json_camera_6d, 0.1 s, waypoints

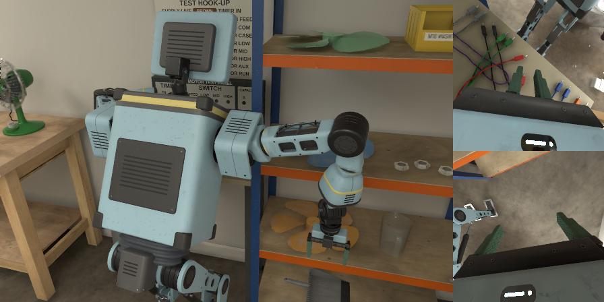R 352 374 1258, 4 90 43, 93 13 -34, 110. L -226 -43 1674, 18 95 -27, -97 12 -21, 24. Base. Camera 1611, -3 -90 -44
{"right": {"position": [0.352, 0.374, 1.258], "rotation": [0.366, -0.414, 0.833, 0.930, 0.129, -0.344], "gripper": 0.110}, "left": {"position": [-0.226, -0.043, 1.674], "rotation": [0.167, -0.296, -0.941, -0.969, 0.125, -0.211], "gripper": 0.024}, "base": [0.000, 0.000, 0.000]}

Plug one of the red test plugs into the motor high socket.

{"right": {"position": [0.352, 0.374, 1.258], "rotation": [0.369, -0.415, 0.832, 0.929, 0.133, -0.346], "gripper": 0.110}, "left": {"position": [-0.215, -0.030, 1.676], "rotation": [0.044, -0.279, -0.959, -0.997, 0.052, -0.061], "gripper": 0.024}, "base": [0.000, 0.000, -0.001]}
